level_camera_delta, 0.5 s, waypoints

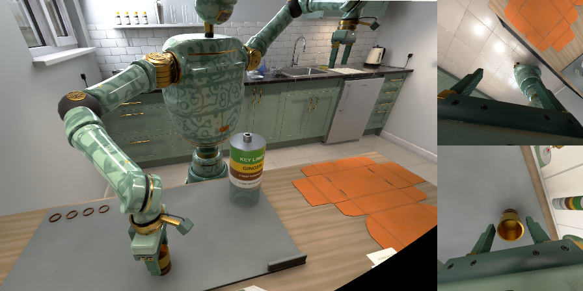R -155 482 282, 1 100 -1, 0 -1 -100, 66. L 497 134 884, 0 100 0, -76 0 -64, 110. Base. Camera 1366, -1 51 86, 100 2 0

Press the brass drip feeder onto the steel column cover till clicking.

R500501500500500500469 L500500500 B500500500
